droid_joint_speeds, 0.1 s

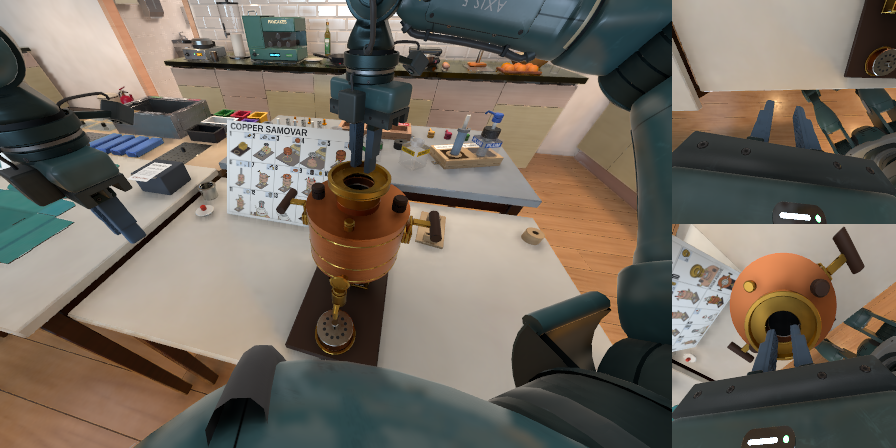R joints 122 40 -99 98 -64 98 121, 435 -170 323, 0 -1 -100, -89 -46 1, 20. L joints 111 48 -90 107 108 -100 17, 418 201 282, 0 0 -100, -69 -72 0, 28. Torso joints 315. Base. Head -17 43. Camera 109 -23 509, 70 -21 -68, -29 -96 0

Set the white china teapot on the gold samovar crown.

[0.10, 0.47, 0.03, -0.02, -0.07, 0.31, -0.41, 0.82, -0.01, 0.01, 0.00, -0.01, 0.00, 0.00, -0.02, 0.75, 0.000, 0.000, 0.000, 0.00, 0.00, 0.00]
